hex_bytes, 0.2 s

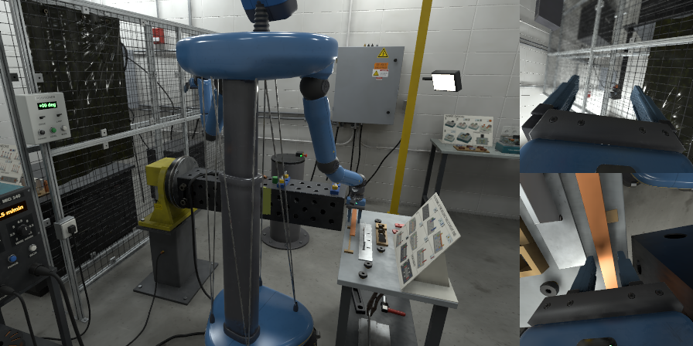R 519 770 1533, -1 100 -4, -95 0 31, 40. L -400 121 1967, -42 42 80, -89 0 -46, 94. Base. Camera 791, 0 31 95, 100 -1 0

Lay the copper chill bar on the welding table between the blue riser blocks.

7FE8007F9800800800FFA800800800800800800000800800800
